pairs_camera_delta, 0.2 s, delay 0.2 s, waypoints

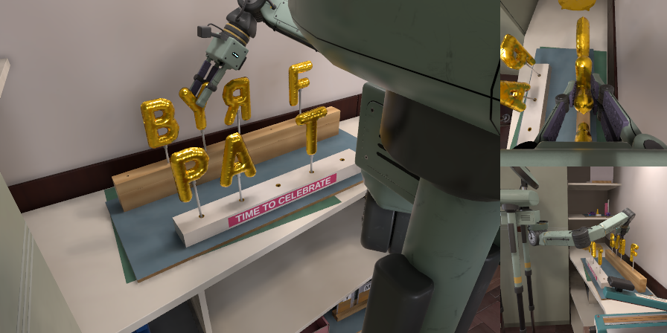R -117 -163 855, -53 84 13, -51 -43 75, 24. Camera 544, -6 -84 -53

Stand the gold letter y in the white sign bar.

position x=+11 y=-29 z=-44 rotation rx=-0.3 ry=-0.2 rz=+0.8 grip=-10
